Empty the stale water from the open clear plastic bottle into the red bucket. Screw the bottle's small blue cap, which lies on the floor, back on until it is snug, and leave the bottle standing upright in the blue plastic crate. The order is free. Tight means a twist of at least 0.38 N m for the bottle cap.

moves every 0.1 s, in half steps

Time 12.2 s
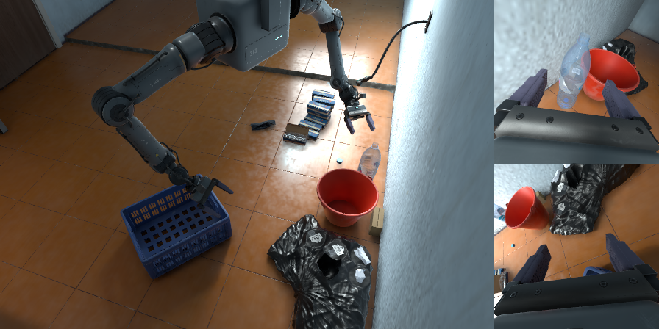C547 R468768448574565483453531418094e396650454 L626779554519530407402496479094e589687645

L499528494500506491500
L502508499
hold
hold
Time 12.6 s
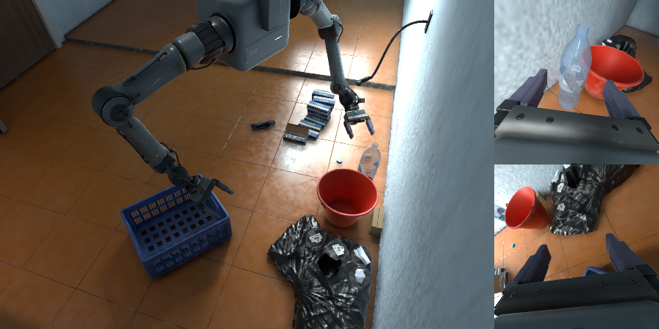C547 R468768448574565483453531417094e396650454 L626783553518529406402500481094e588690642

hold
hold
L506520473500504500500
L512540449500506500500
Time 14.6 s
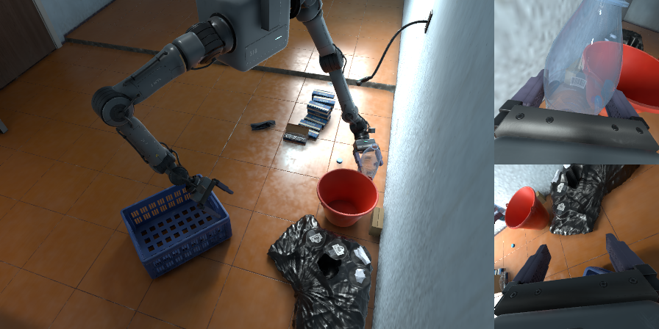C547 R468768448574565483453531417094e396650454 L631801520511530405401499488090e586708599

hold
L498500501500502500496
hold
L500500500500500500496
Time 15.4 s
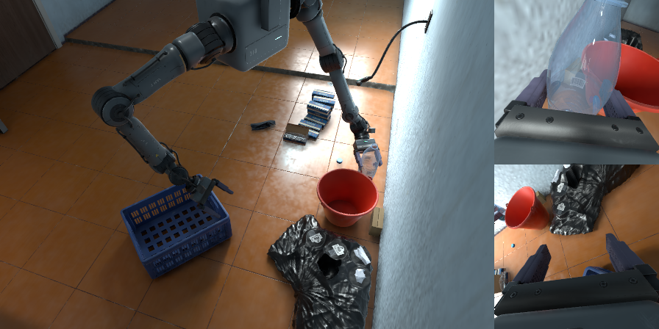C547 R468768448574565483453531417094e396650454 L631801520510530405401499489083e587708599

L503442503499500498505
L505418507
L505402507500500500500
L503390503499500503505
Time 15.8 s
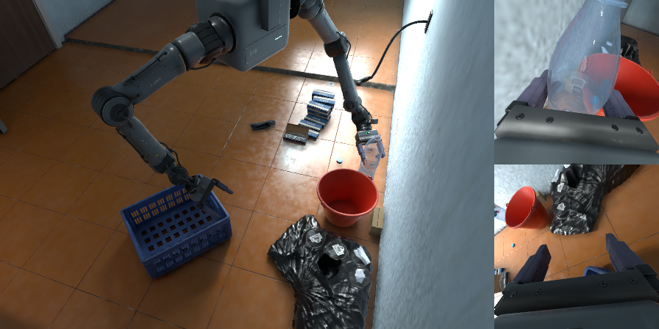C547 R468768448574565483453531418094e396650454 L632785521511531406401500488081e595698620

L499386498497502503500
L498388495496504506500
L496390495497504508500
L485394491499504512500
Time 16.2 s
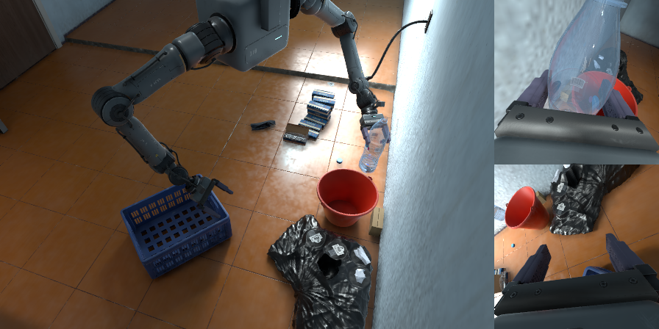C547 R467768448574565483453531417094e396650454 L631761521508530405401495490080e603682635

L467402484498504516500
L441428471498506521500
L416466458497506523500
L400494450498506525500
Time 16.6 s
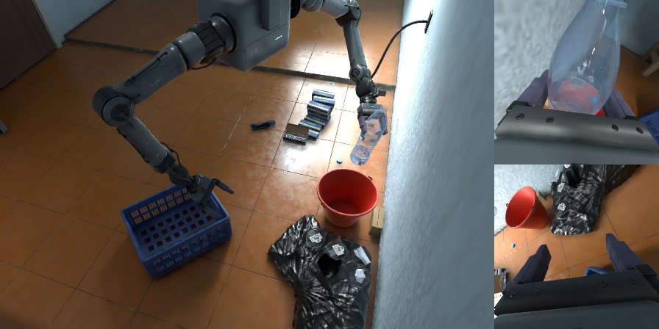C547 R468768449574565483453531418094e396650454 L620745516501531405402481493080e606675639

L395510450498506525500
L400516452497506523500
L404520455499506522500
L404518455500506524500
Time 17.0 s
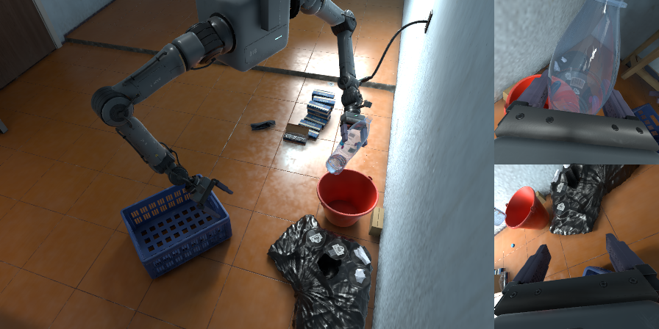C547 R467768448574565483453531418094e396650454 L597749505491529405407464498080e602685634

L401516454500506524500
L400518452500506524500
L400518452500506524500
L402520456500506524500
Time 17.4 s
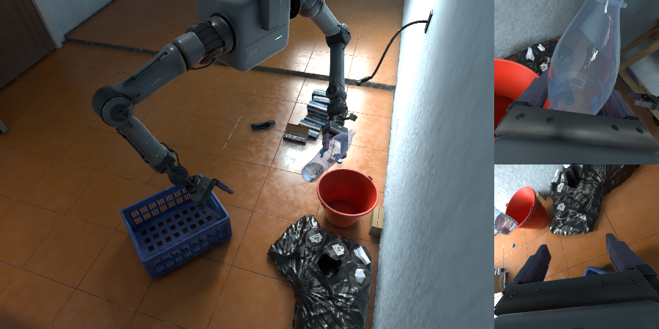C547 R468768448574565483453531418094e396650454 L575753494482526405415448502080e595696626

L405520457499504527500
L421524465500504530500
L447528478502504534500
L474530490501502532500
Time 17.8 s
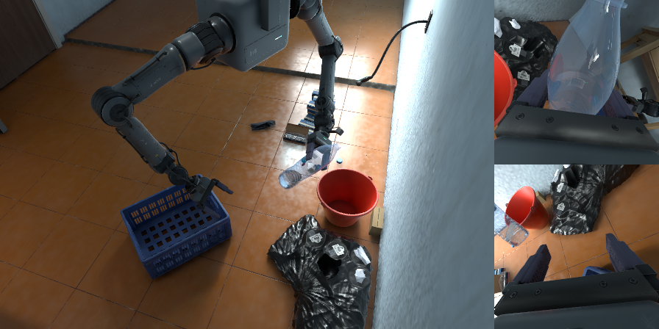C547 R467768448574565483453531418094e396650454 L558759487474521406429430504080e587704617

L490526498501500528500
L498516501502500519500
hold
hold
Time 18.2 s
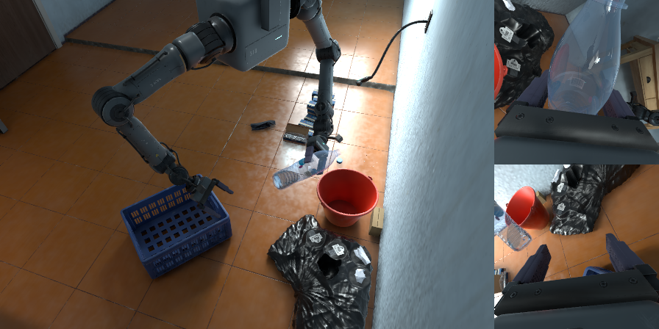C547 R468768448574565483453531418094e396650454 L556763487471518406439421504080e584706615

hold
L496514500501500517500
L492528501503500531500
L489536500502500534500
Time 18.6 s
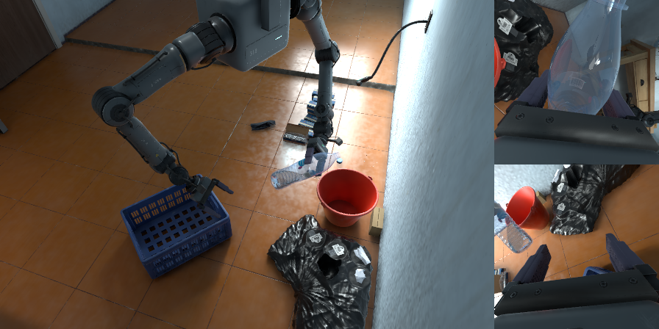C547 R468768448574565483453531418094e396650454 L556766487469515406448415503080e583708613

L491538500503498531500
L494536501502500530500
L496532500502500525500
L497528499502500523500
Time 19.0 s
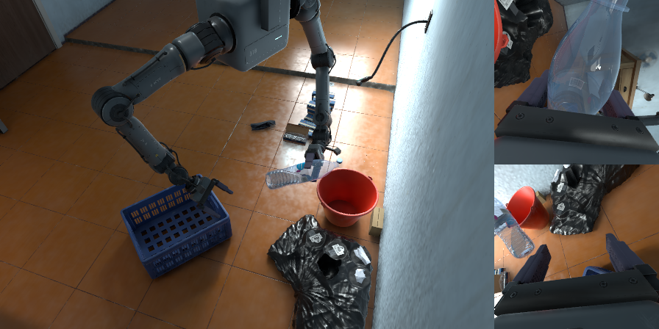C547 R467768448574565483453531418094e396650454 L554774487466510406467406502080e578711608

L498526501501500522500
L500524500502500519500
L499522498503500516500
L499520498501500517500
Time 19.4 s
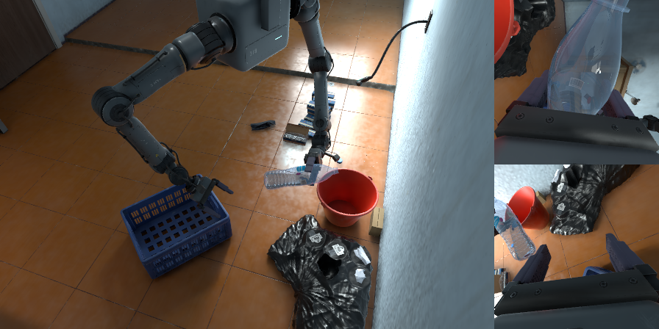C547 R468768448574565483453531418094e396650454 L554780487465506407480402501080e574713603

L502516499501500517500
L502508499501500517500
L502500499501500517500
L503498501503498516500
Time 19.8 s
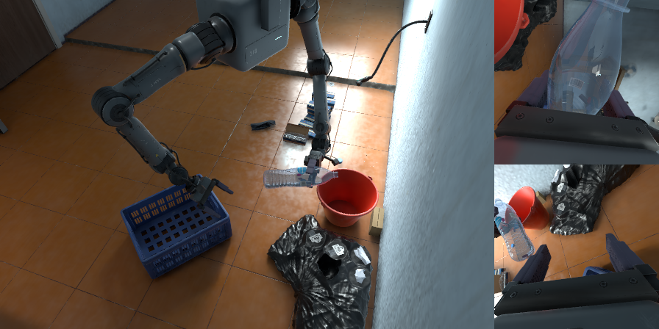C547 R468768448574565483453531417094e396650454 L554782487465502407492400501080e572714599

L503496501502500514500
L500494500500500515500
L504494498501500517500
L504496498501500517500
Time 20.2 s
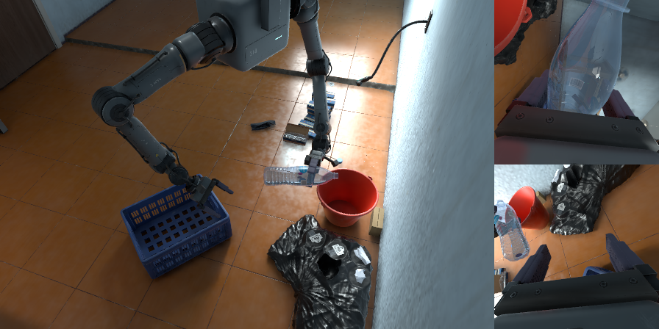C547 R468768448574565483453531418094e396650454 L554781487465500406503400499080e572714599

L504496498500500515500
L504498498500500515500
L506496499500500515500
L506496499502500514500
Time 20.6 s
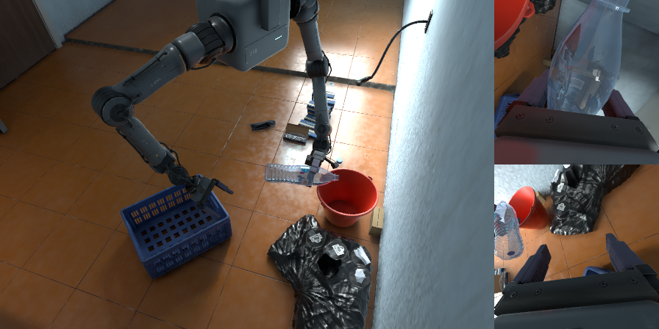C547 R468768448574565483453531418094e396650454 L555780487465496406514401499080e571714597

L504498500502500514500
L506498499500500515500
L505496498500500515500
L507496497500500515500
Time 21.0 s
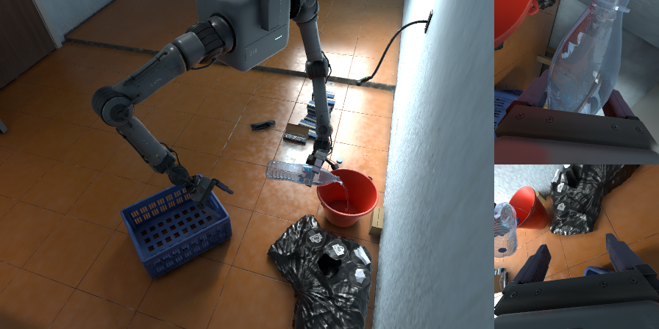C547 R468768448574565483453531418094e396650454 L556780487465493406525403498080e570714595

L508498499501500517500
L511498500501500517500
L511496500502500519500
L513490499501500522500
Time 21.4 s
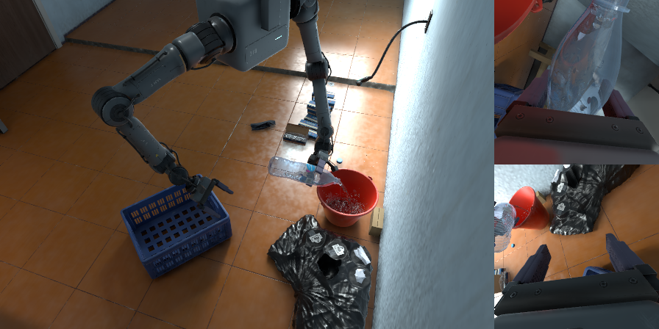C547 R468768448574565483453531417094e396650454 L558780486467489406538408497080e570714593

L514484498501498522500
L517480499502500523500
L520480500502500525500
L522480499500500526500
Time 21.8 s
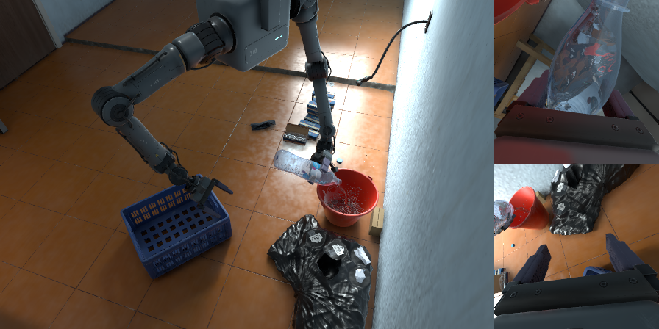C547 R468768448574565483453531417094e396650454 L562776486470484406554416496080e570714593

L522482499500500524500
L519484498501500522500
L516486497502500519500
L513490499501500513500
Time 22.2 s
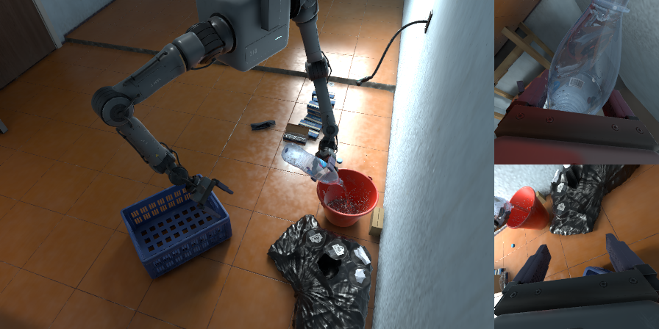C547 R468768448574565483453531417094e396650454 L566772486473480406568427496080e570714594

L509494500501500508505
L505498502500500504500
hold
L499500498
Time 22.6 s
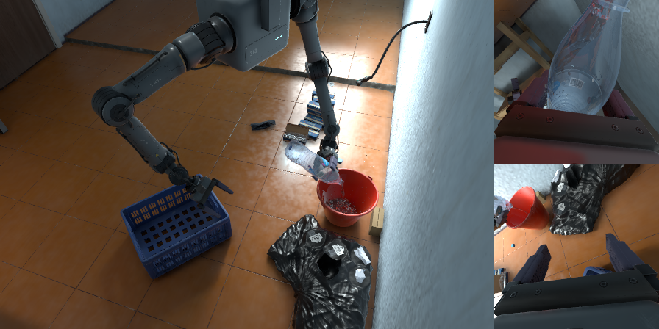C547 R468768448574565483453531418094e396650454 L568771486473479406571430496080e570714594

hold
hold
hold
hold
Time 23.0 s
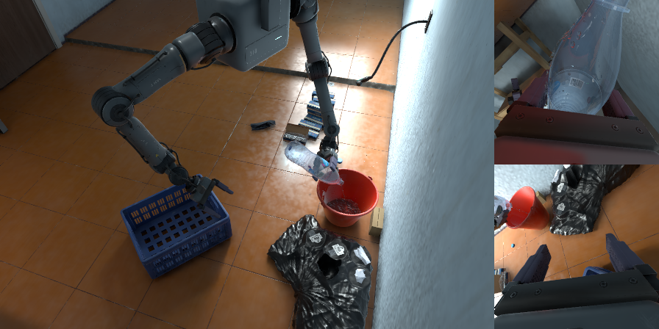C547 R468768448574565483453531417094e396650454 L567771486473479406571429496079e570714593

hold
hold
hold
hold
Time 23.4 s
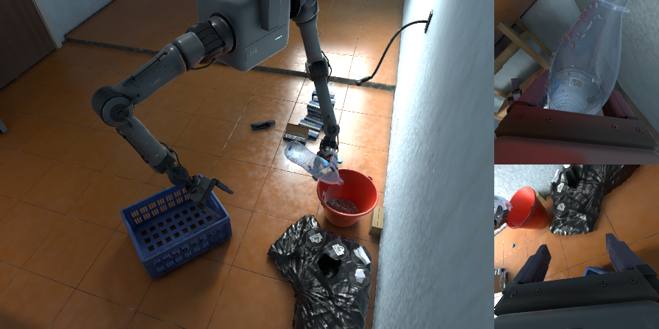C547 R468768448574565483453531417094e396650454 L567771486473479406571429496079e570714594

hold
hold
hold
hold
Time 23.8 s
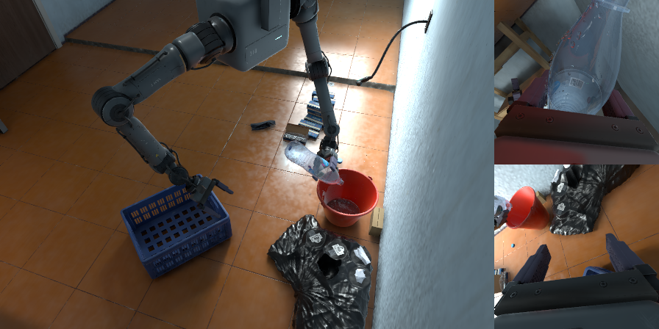C547 R468768448574565483453531417094e396650454 L567771486473479406571429496079e570714594

hold
hold
hold
hold
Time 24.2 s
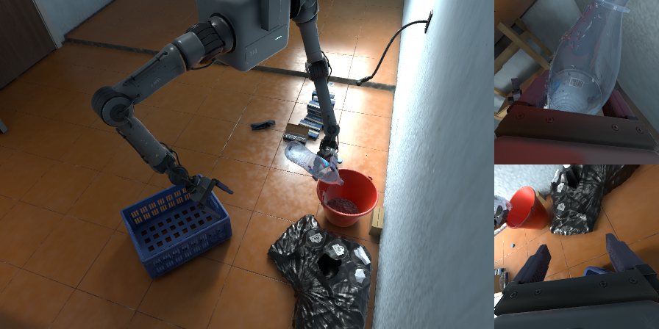C547 R468768448574565483453531417094e396650454 L567771486473479406571429496079e570714594

hold
hold
hold
hold
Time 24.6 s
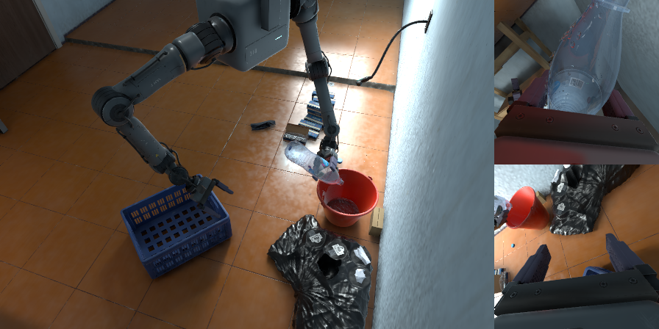C547 R468768448574565483453531417094e396650454 L567771486473479406571429496079e570714594

hold
hold
hold
hold
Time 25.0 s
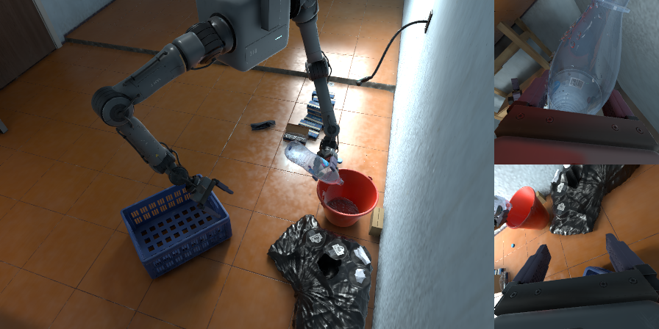C547 R468768448574565483453531417094e396650454 L567771486473479406571429496079e570714594

hold
hold
hold
hold
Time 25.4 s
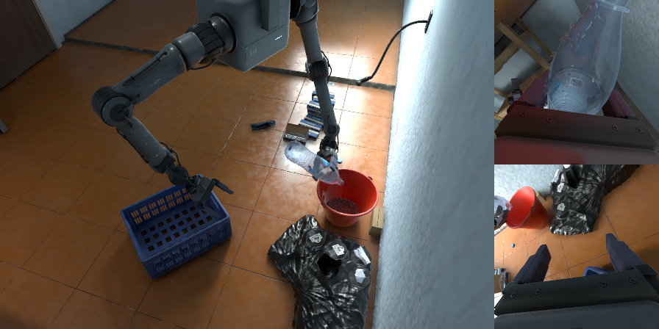C547 R468768448574565483453531417094e396650454 L567771486473479406571429496079e570714594

hold
hold
hold
hold
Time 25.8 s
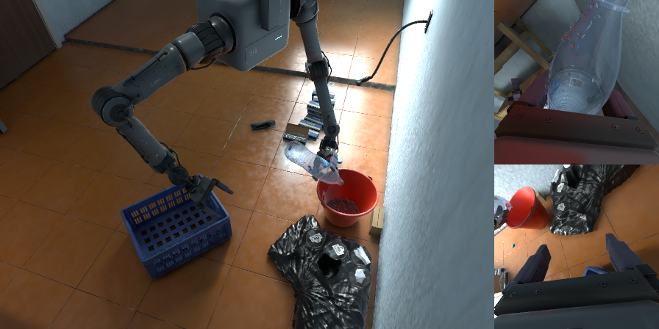C547 R468768448574565483453531417094e396650454 L567771486473479406571429496079e570714594

hold
hold
hold
hold
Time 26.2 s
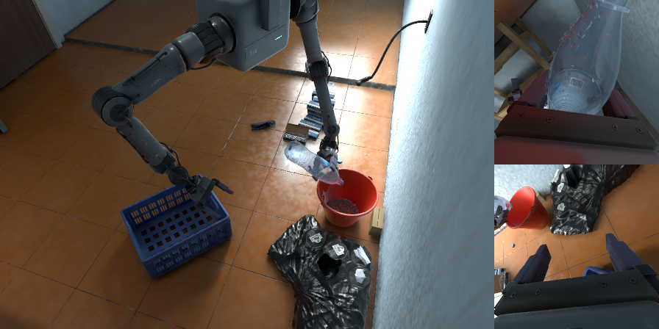C547 R468768448574565483453531417094e396650454 L567771486473479406571429496079e570714594

hold
hold
hold
hold
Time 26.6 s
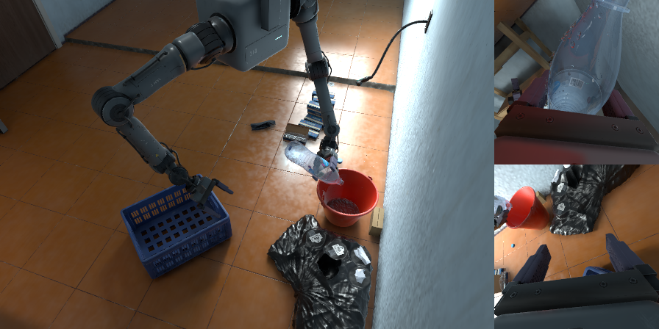C547 R468768448574565483453531417094e396650454 L567771486473479406571429496079e570714594

hold
hold
hold
hold
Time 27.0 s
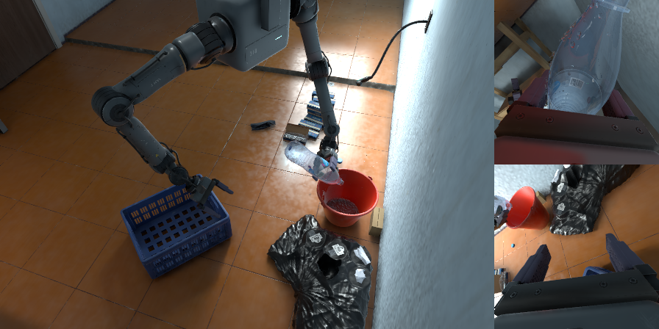C547 R468768448574565483453531417094e396650454 L567771486473479406571429496079e570714594

hold
hold
hold
hold
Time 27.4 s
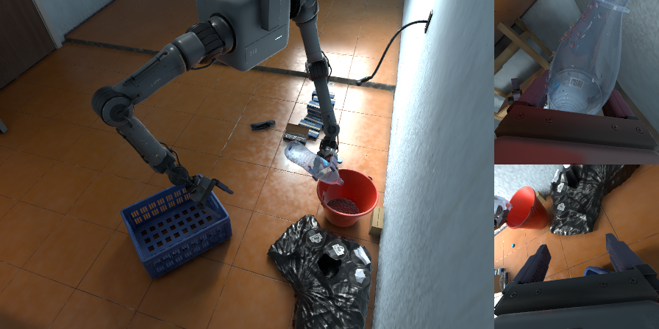C547 R468768448574565483453531417094e396650454 L567771486473479406571429496079e570714594

hold
hold
hold
hold
